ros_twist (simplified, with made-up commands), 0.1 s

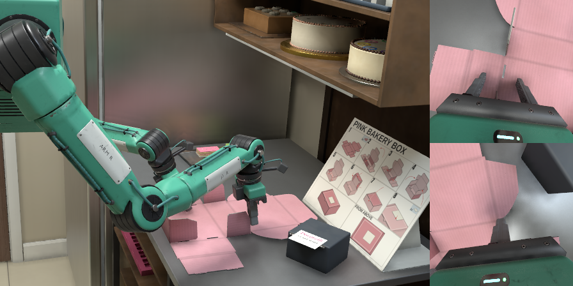R 634 -39 47, 17 1 -99, 9 -100 1, 0. L 478 160 18, 46 6 -89, 13 -99 0, 69. Base. Camera 175 -1440 794, 22 91 -34, 97 -22 5

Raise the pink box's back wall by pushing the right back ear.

right_twist: {linear: {x: -0.069, y: -0.003, z: 0.078}, angular: {x: 0.05, y: -0.17, z: 0.00}}
right_gripper: {position: 0.000}
left_twist: {linear: {x: 0.000, y: 0.000, z: 0.000}, angular: {x: 0.00, y: 0.00, z: 0.00}}
left_gripper: {position: 0.069}
cmd_vel: {linear: {x: 0.000, y: 0.000}, angular: {z: 0.00}}
